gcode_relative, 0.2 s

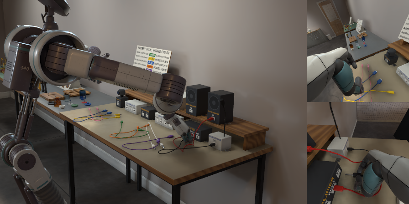R 732 -239 820, 49 11 -86, -17 -96 -22, 1, tips 24 42 133, 27 70 136, 9 56 79. L 572 511 1036, 25 0 -97, 0 -100 0, 20, tips 24 -30 134, 25 -87 135, 8 -54 93. Base. Camera -589 -1731 1571, 57 78 -26, 81 -59 0

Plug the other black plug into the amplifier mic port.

T1 G91 G1 X14.5 Y-0.3 Z0.5 A-0.2 B0.4 C-0.3 S0.0
